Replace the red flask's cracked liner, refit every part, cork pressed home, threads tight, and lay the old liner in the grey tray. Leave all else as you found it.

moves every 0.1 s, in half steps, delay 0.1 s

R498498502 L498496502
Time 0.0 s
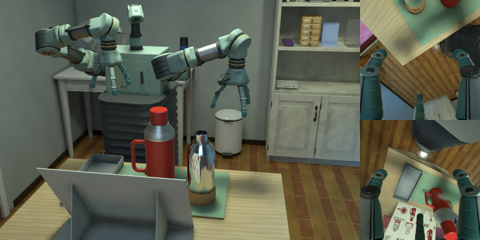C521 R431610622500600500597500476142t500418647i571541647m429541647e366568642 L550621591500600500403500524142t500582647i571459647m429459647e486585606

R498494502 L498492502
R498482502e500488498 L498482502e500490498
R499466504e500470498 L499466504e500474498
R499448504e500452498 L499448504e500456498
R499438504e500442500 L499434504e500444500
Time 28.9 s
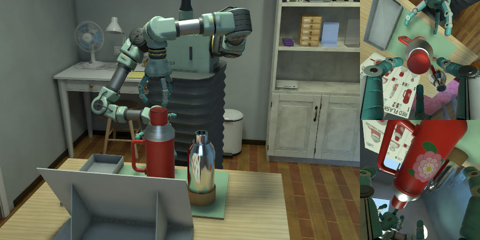C521 R481654595515500401599500515142t500404638i583548638m417548638e408652681 L480608572500600500561500580080t500548647i541476646m459476647e549545590

R516544431t500504503i496497504m504497504e531492453 L501510504500504500500
R516530438t500504503i497498503m503498503e527490454 L501510504
R513514442i497498503m503498503 L500512502500504500500
R509508447t500504503i494497504m506497504 L500512502
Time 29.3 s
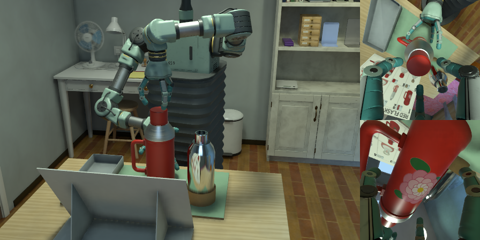C521 R484663582516499401599500516142t500410642i578545642m422545642e413652674 L480610572500600500562500578080t500548647i541476646m459476647e549546589

R507504456t500504502i494497503m506497503 L501514504500504500500
R504500469t500504502i494497503m506497503 L501514504
R505500483t500504502i495497502m505497502 L501516504500504500500
L500516502
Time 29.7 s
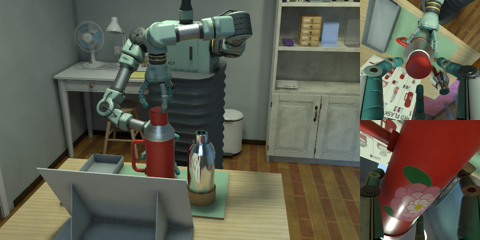C521 R485664575516500401599500516142t500415645i572542646m428542646e417651669 L480613572500600500564500577080t500548647i541476646m459476647e549548589

R500498500t500503502i495497501m505497501 L501516504500504500500
Rt500499499i495497500m505497500 L500516502498504500500
Rt500499499 L501516504498504500500
Ri496498500m504498500 L500516502500504500500
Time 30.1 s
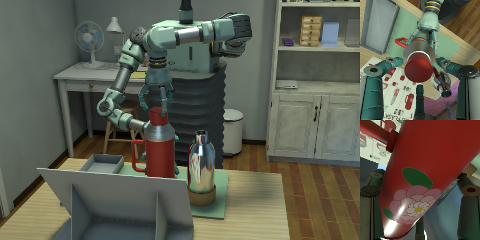C521 R485664574516500401599500516142t500416646i566538647m434538647e417650668 L480616572500600500566500575080t500548647i541476646m459476647e549549588

Ri495497500m504498500 L501516504500504500500
Ri495497500m505497500 L500516502
Ri495497500m504497500 L501514504500504500500
Ri495497500m499500500 L500510502
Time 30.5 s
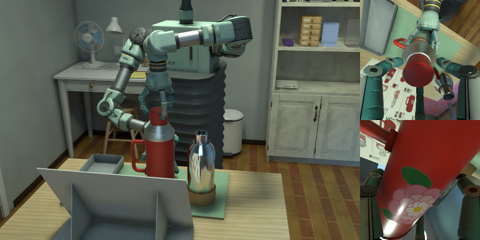C521 R486664574516500401599500516137t500415645i562537646m438536646e417650668 L481619573500600500567500574080t500548647i541476646m459476647e549551588

Ri495496500 L500508502
Ri495496500 L498506502
Ri494495500
Ri494495501
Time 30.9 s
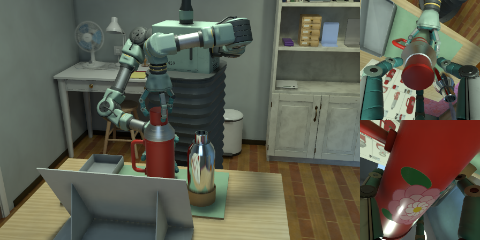C521 R486664574516500401599500516137t500414645i560536645m436537646e417650668 L481621572500600500568500573080t500548647i541476646m459476647e549552587

Ri493495501
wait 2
Ri494494501
hold
Ri494494501
hold
Rt500514504i489491502m510494502
Rt500530506i470480499m530482502
Rt500544506i453471492m548472496
Rt500546504i451467488m547469493
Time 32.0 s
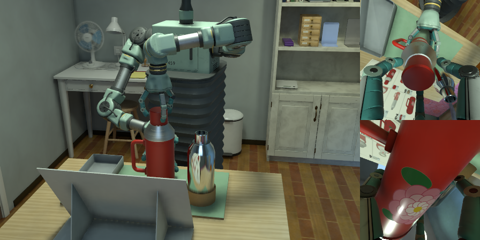C521 R485664574516500401599500516128t500418645i555536646m442536647e417650668 L480621572500600500568500573080t500548647i541476646m459476647e549553587

Rm541470492
Rt500546504i467469488
hold
Lt500495500i496503500m504503500
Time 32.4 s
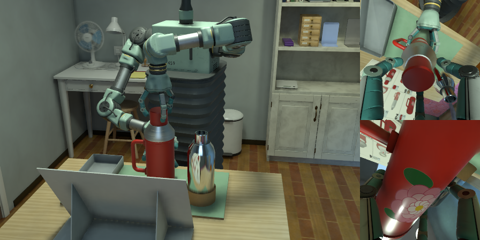C521 R485664574516500401599500516106t500419646i536535646m461535649e417650668 L480621572500600500568500573080t500548647i541476646m459476647e549553587

hold
Lt500495500i496503500m504503500
Lt500495500i496502500m504502500
Lt500495500i496502500m504502500
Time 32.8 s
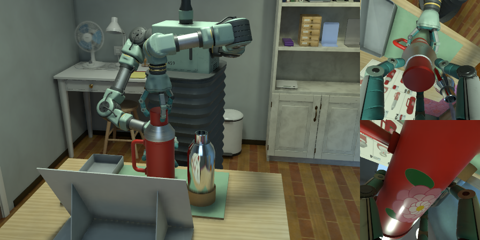C521 R485664574516500401599500516106t500419645i535536646m462536649e417650668 L480621572500600500568500573070t500543647i538479646m462478647e549553587

Lt500495500i496502500m504502500
Lt500494500i496502500m500499500
Lt500494500i496502500m499500500
Lt500494500i496502500
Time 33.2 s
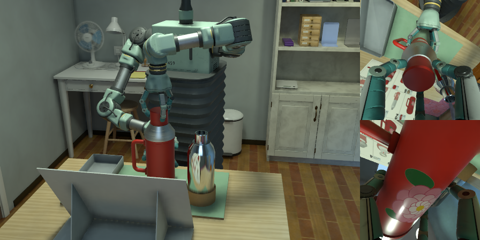C521 R485664574516500401599500516106t500419645i535536646m462536649e417651668 L480621572500600500568500573062t500536647i534481647m463479647e549553587

Lt500494500i499501500
Lt500493498i492505498m509505498
Lt500481492i476514490m526515491
Lt500470485i462522479m540523480
Lt500467482i459524474m543524476
L501496504500480500500t500468484i460523475
L499496504500442500500
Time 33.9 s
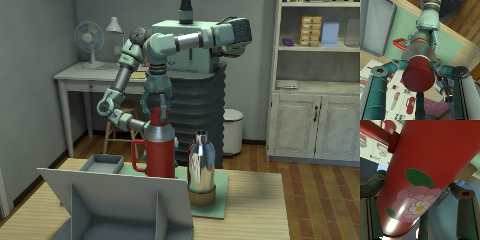C521 R485664574516500401599500516106t500419645i535536646m462536649e417651668 L480621572500600500568500573055t500531646i531482646m465480646e549553587

L497496505500400500500i459522475
L495494503500370500500i458520475m539527477
L495494503500354500500i456519475m537528478
L494494501500348500500
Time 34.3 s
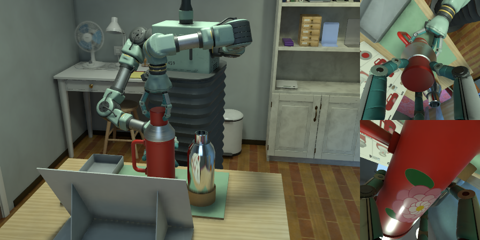C521 R485664574516500401599500516106t500419645i535536646m462536649e417650668 L480621573500600500529500596055t500531646i533484646m467478646e549554587

L496494501498348500500
L496494501498348500500m541524477
L498494500500348500500e495522495
L500494500500346500500
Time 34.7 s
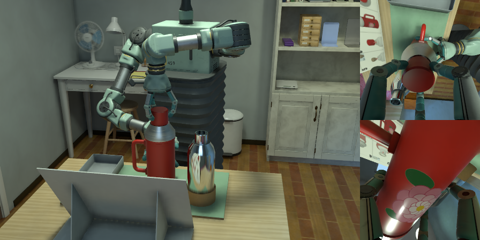C521 R485664574516500401599500516106t500420645i535536646m462536649e417650668 L479621572500600500455500589055t500530646i531482646m465480646e548556586

L500494500500346500500
L502496500500348500500
L502496500500348500500
L502496500500348500500
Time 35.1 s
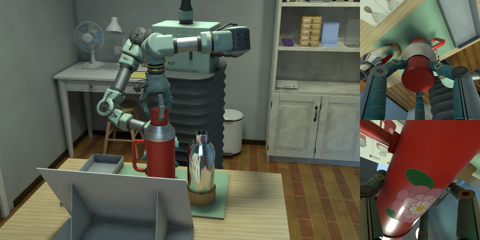C521 R485664574516500401599500516106t500420645i535536646m462536649e417651668 L479621571500600500401500510055t500530646i531482646m466480646e548559586

L504496501500348500500e499530494
L504496501500348500500
L505496503500348500500
L505496503500348500500
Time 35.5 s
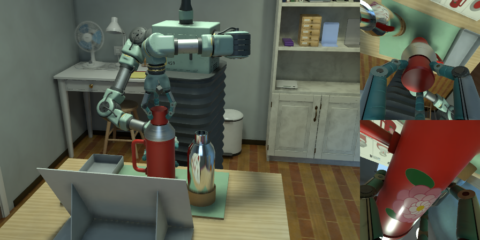C521 R485664574516499401599500516106t500420645i535536646m462536649e417651668 L479621571500600500429500430055t500530646i531482646m466480646e548563585

L505496505500348500500
L505496505500348500500
L504496507500346500500
L504496507500346500500e497536496
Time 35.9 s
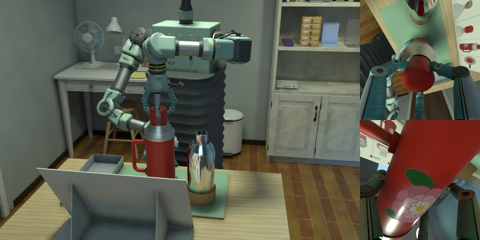C521 R485664574516499401599500516106t500420645i534536646m462536649e417651668 L480620570500600500509500400055t500531646i531482646m466480646e549567584

L504496507500348500500e497542496
L502496508500348500500i458520475e493542497
L502496510500348500500e491536498
L500496510500348500500
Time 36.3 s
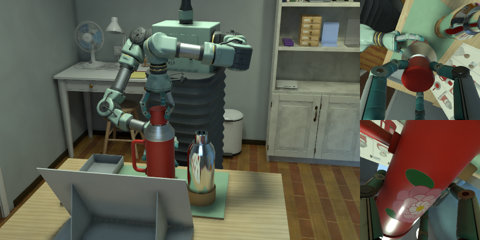C521 R485664574516499401599500516106t500420645i534536646m462536649e417650668 L481620571500600500583500444055t500531646i531482646m465480646e549573584

L498494511498348500500
L498494509498348500500
L495492507500358500500
L497490507500374500500e480532502
